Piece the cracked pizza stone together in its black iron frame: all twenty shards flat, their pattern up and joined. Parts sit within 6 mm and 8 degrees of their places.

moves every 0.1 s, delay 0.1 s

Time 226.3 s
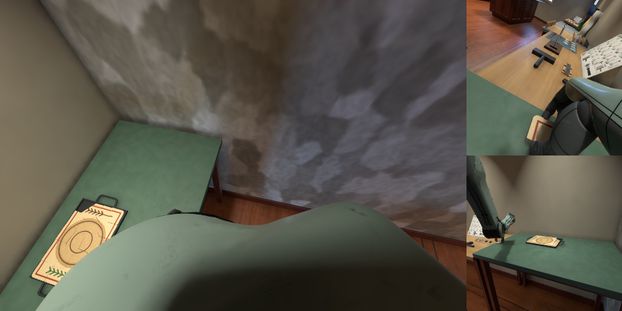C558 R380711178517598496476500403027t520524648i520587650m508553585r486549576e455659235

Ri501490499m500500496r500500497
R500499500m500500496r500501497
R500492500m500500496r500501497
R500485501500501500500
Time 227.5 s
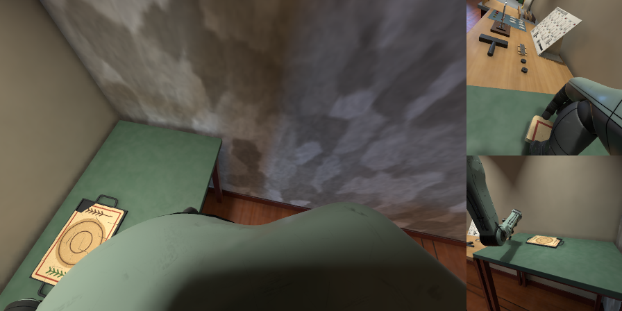C558 R374701204512598486427499432027t520524648i520587650m508554576r486551567e468664243

R490497547501531500500
R490497547501531500500
R490497547501531500500
R490498547501531500500
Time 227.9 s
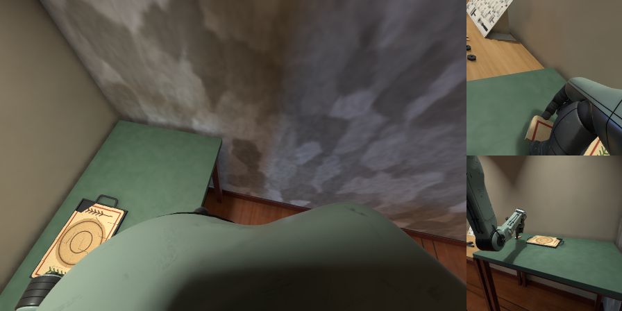C558 R369699225505598482403500474027t520524648i520587650m508554576r486551567e477666246

R490498547501531500500
R490499547501531500500
R490499547501531500500
R490499546502531500500
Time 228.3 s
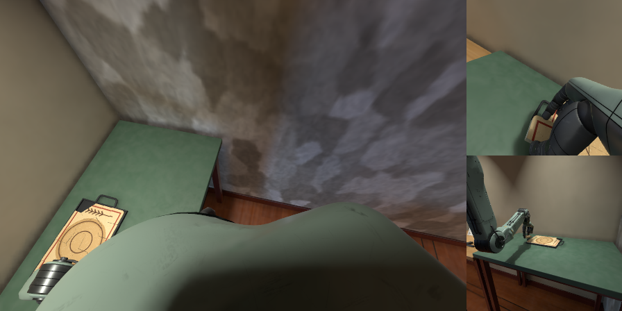C558 R364699246496598481402501522027t520524648i520587650m508554576r486551567e479667247

R490500546502531500500
R490501546501531500500
R489500547501531500500
R489500547501531499500
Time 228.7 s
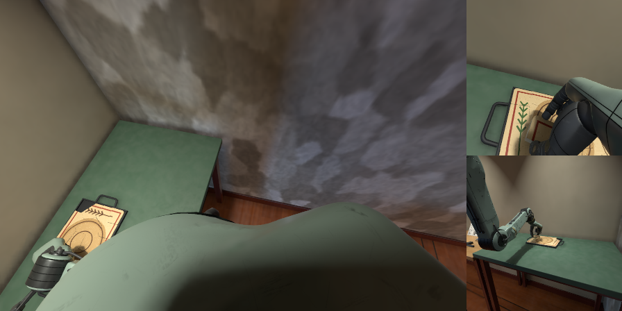C558 R360699267489598485423501564027t520524648i520587650m508554576r486551567e476666248

R489501546501532499500
R489501546502532500500
R489501546502531500500
R489502546501531499500
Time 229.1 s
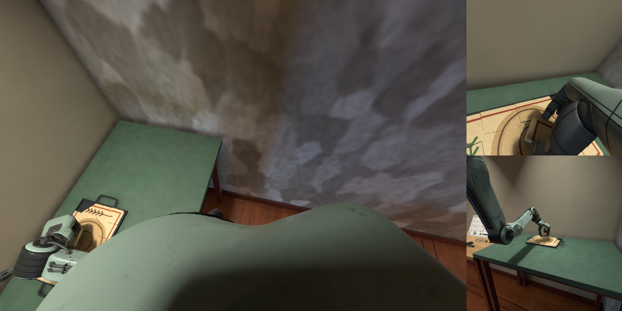C558 R355699288483598492462501593027t520524648i520587650m508554576r486551567e464663251

R489503546501531499500
R489504545501531500500
R489504541501529500500
R491504537501525499500
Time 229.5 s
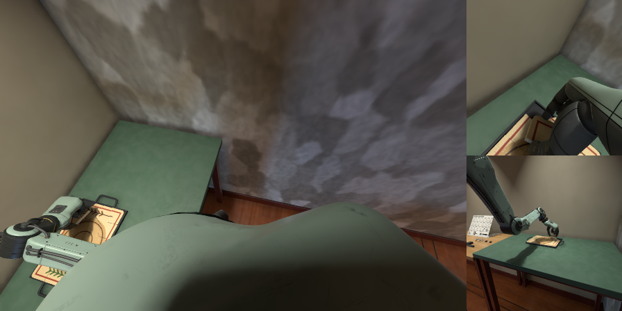C558 R350701308482598500509501600027t520524648i520587650m508554576r486551567e448656256

R494505528501519499500
R496505519501513500500
R497503510501507500500
hold
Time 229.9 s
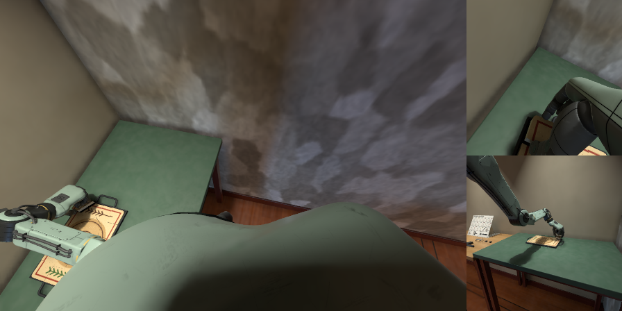C558 R348703320483598506534500594027t520524648i520587650m508554576r486551567e434646262

R500500499
R500500499
hold
hold
R500503500
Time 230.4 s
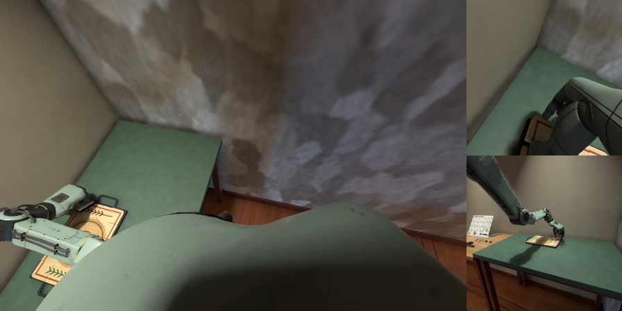C558 R347704320483598506535500594027t520524648i520587650m508554576r486551567e433645263

R500506500500499500500
R500506500
R500505500
R500502499
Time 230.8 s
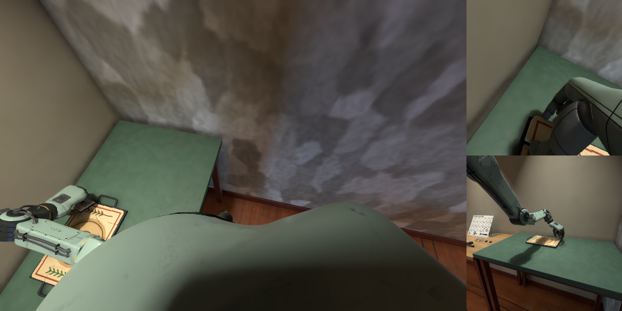C558 R347706320483598506534500594027t520524648i520587650m508554576r486551567e433645263

R501500498
R501500498
R500500499499500500500
R500501500497500501500
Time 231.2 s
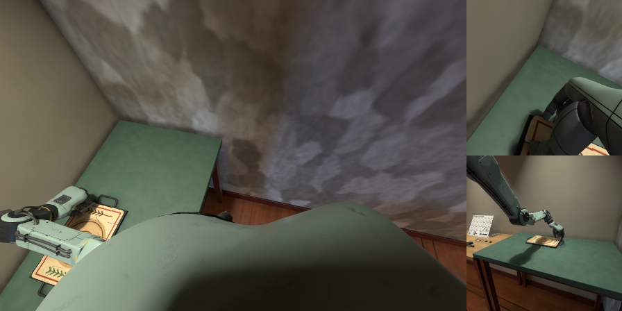C558 R347707320483598506534500594027t520524648i520587650m508554576r486551567e433646263

R501501501496500502500
R501501502496500501500
R501501502497500501500
R501500501498500501500
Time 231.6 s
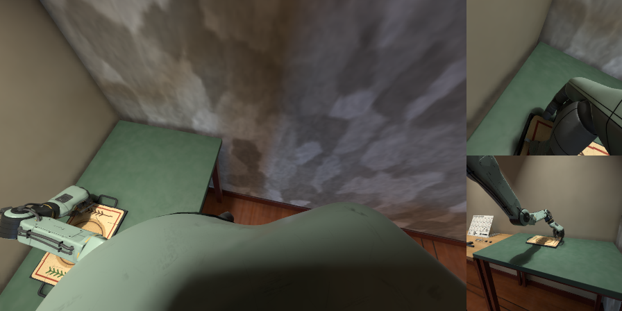C558 R347707319482598501534505594027t520524648i520587650m508554576r486551567e434646264

hold
Rt499510499
hold
Rt500507499i501493499
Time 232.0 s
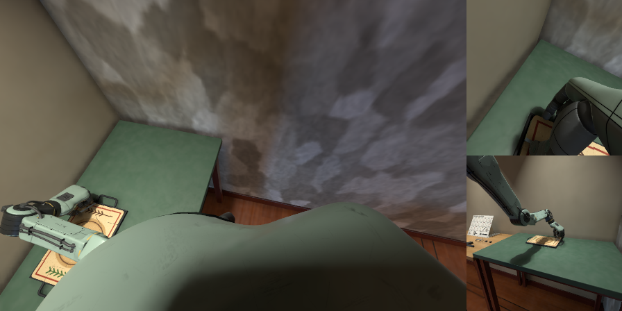C558 R348707320481598499534507594027t520524648i520587650m508554576r486551567e434646264

Rt501502500i500498500
R500499500t501500500i500501500
R500497500t501499500
R500495500i500501500
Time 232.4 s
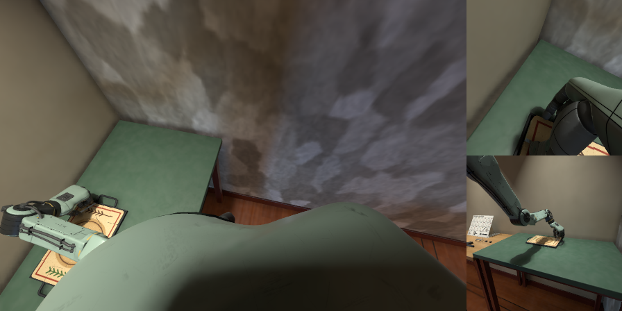C558 R348707320481598499534507594028t519523649i519588650m508554576r486551567e434646264

R500492500t500499500i500501500m500500501r500500501
R501488499500499499500t500495500i500505500m500499506r500498506
R505482498500496499500t500492500i500508500m500500507r500497508
R510477496500492498500t500489500i500510500m500500507r500497508
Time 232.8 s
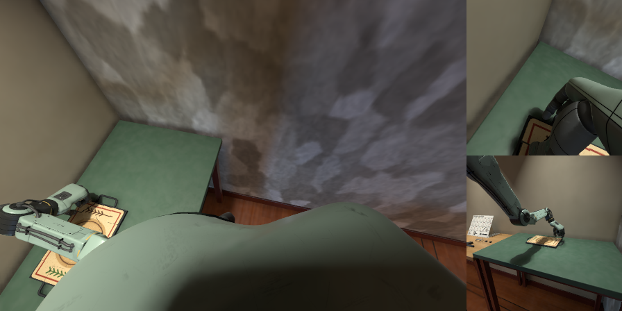C558 R348703320481598499533507594030t520522649i519590650m508553578r486551569e434646264

R516472494501488496500t500493500m499500507r500499506
R520467493501484495500m499499506r500500504
R524465491501481494500r500500503
R526465490502479493500m500500502r500500502
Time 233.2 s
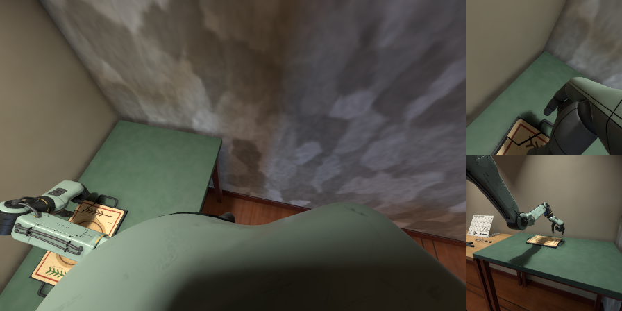C558 R354691317486599497516505599045t520512649i519600650m508553587r486548578e442651262

R527468490502479493500
R525472490502480494500
R521481492502483495500
R516490494502488496500
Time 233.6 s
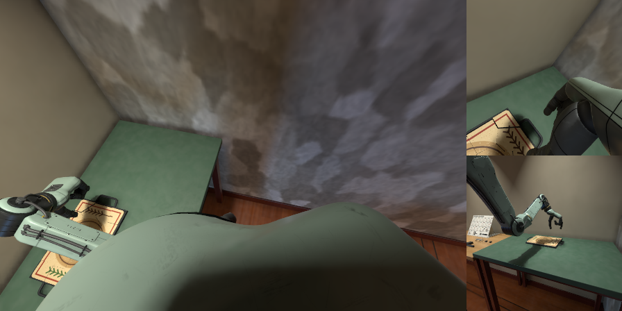C558 R366676313496600498485501599045t520512649i519600650m508553589r486548580e451657260

R508496497501493497500
hold
hold
R500500500
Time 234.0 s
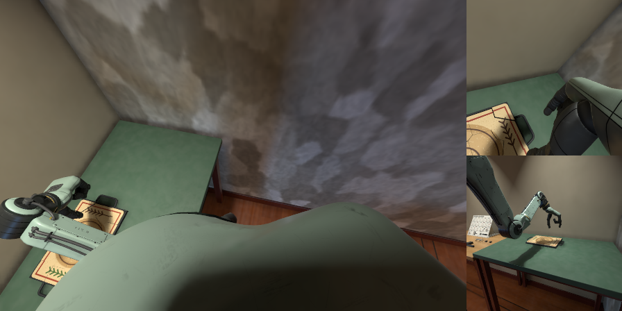C558 R371674311500600500473500596045t520512649i519600650m508553589r486548580e454659259

hold
hold
hold
hold
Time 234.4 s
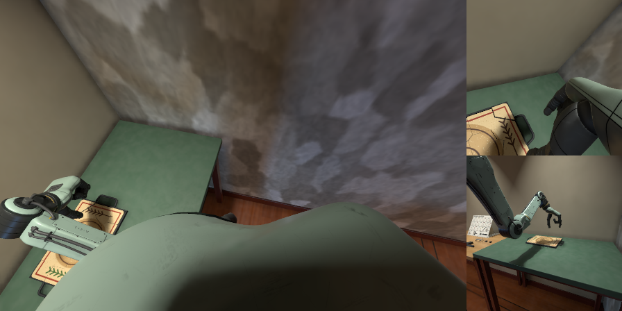C558 R371674311500600500473500596045t520512649i519600650m508553589r486548580e454658259

hold
hold
hold
hold
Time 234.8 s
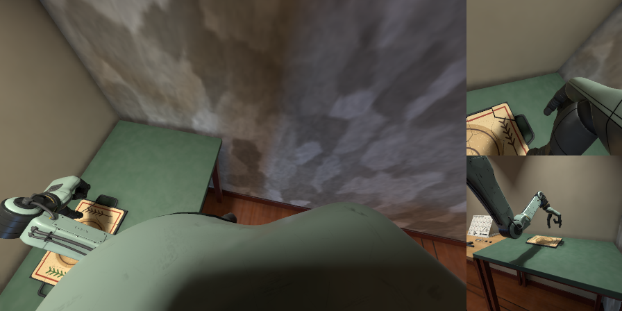C558 R371674311500600500473500596045t520512649i519600650m508553589r486548580e454658259

hold
hold
hold
hold
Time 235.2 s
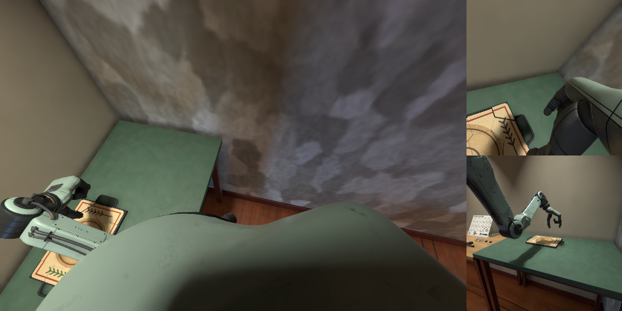C558 R371674311500600500473500596045t520512649i519600650m508553589r486548580e454658259

done
